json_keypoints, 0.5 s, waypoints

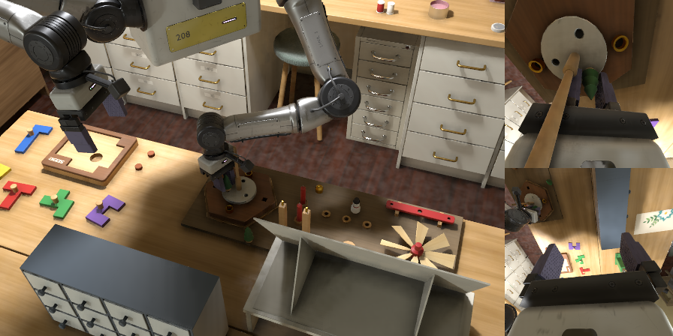R 389 -343 525, 18 12 -98, 66 -75 3, 94. L 234 -66 81, 14 5 -99, 26 -97 -1, 25. Base. Camera 1169 -419 1149, -63 30 -72, 47 88 -5
{"right": {"points": [367.9, -357.3, 642.4, 351.5, -300.6, 523.4, 427.3, -385.7, 527.0]}, "left": {"points": [216.9, -71.8, 199.2, 239.5, -87.8, 80.4, 228.0, -44.6, 80.8]}, "base": [0.0, 0.0, 0.000]}

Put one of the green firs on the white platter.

{"right": {"points": [367.8, -357.2, 642.4, 351.5, -300.5, 523.3, 427.2, -385.6, 527.0]}, "left": {"points": [216.7, -71.7, 190.7, 238.9, -86.5, 71.8, 228.1, -45.7, 72.2]}}
